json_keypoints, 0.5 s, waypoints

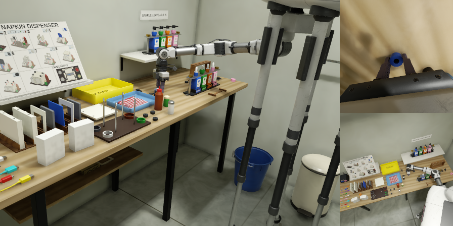R 585 517 20, -1 0 -100, -98 -22 1, 32. Base. Camera -1061 1085 581, 86 -34 -38, -33 -94 8
{"arm": {"points": [586.1, 516.4, 139.9, 610.1, 522.3, 19.6, 558.9, 510.8, 20.3]}, "base": [0.0, 0.0, 0.000]}

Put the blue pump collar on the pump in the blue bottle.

{"arm": {"points": [585.2, 494.4, 235.1, 603.0, 504.3, 115.0, 565.0, 485.4, 115.3]}, "base": [-0.4, 0.3, 0.000]}
